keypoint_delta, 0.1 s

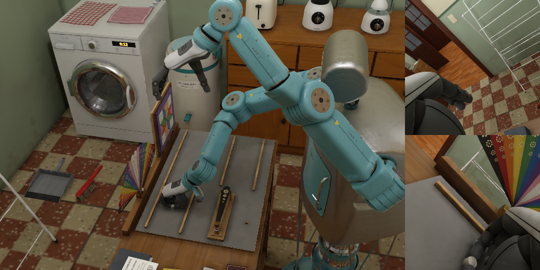R -159 1219 1074, -8 100 1, -98 -8 16, 2, tips 18 33 106, 19 57 108, 6 43 71. L -72 589 892, 0 100 0, 99 0 12, 96, tips 15 12 123, 21 -106 124, 4 -106 125. Base. Camera 1225, -3 63 77, 100 4 0

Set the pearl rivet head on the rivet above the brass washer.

R500486500495500501504500499t500502499i500497498m500500498 B500500500
